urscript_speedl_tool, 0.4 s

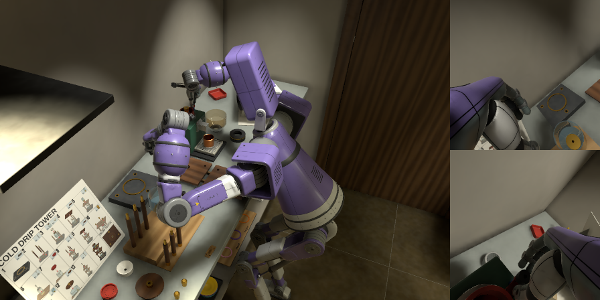R -157 1096 1709, 0 100 0, 8 0 100, 26, tips 15 26 124, 23 68 125, 6 67 124, -10 41 63. L -233 929 1108, 0 100 0, 85 0 -52, 43, tips 15 -18 124, 24 -75 126, 6 -76 125, -10 -40 66. Base. Camera 1313, 0 64 77, 100 -1 0

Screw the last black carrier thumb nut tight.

speedl(in_tool([0.000, -0.001, 0.000, 0.02, -0.01, -2.06]), a=5) # right
rq_move(189) # right
set_thumb([0.000, 0.000, 0.000]) # right
set_index([0.000, -0.003, 0.002]) # right
set_middle([0.000, 0.000, 0.000]) # right
set_ring([0.000, 0.000, 0.000]) # right
speedl(in_tool([0.000, 0.000, 0.000, 0.00, 0.00, 0.00]), a=5) # left
rq_move(143) # left
set_thumb([0.000, 0.000, 0.000]) # left
set_index([0.000, 0.000, 0.000]) # left
set_middle([0.000, 0.000, 0.000]) # left
set_ring([0.000, 0.000, 0.000]) # left
set_base([0.000, 0.000, 0.000])
